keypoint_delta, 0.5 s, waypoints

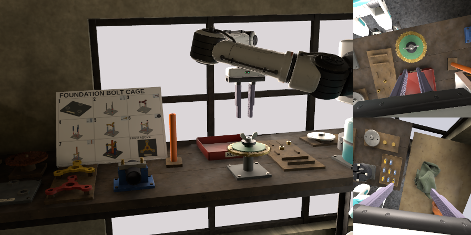R 997 148 1331, 0 100 0, 97 0 23, 128. L 233 282 1242, -1 100 0, -99 -1 -12, 31. Base. Camera 471, -1 22 97, 100 3 0

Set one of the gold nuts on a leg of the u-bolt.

R500500500500500500500501500 L610537581503501502503500500 B500500500
